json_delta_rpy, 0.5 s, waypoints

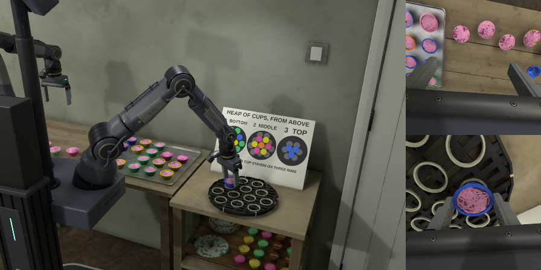R 364 -597 797, 14 -10 -99, 61 79 0, 59. L 410 251 1031, 0 0 -100, 0 100 0, 110. Base. Camera -1058 -902 1644, 87 27 -41, 30 -95 2

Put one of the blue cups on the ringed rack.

{"right": {"position": {"x": 0.1, "y": 0.1, "z": -0.6}, "rotation": {"roll": 0.0, "pitch": -0.1, "yaw": 0.0}, "grip": 0.63}, "left": {"position": {"x": 0.0, "y": 0.1, "z": -0.1}}}
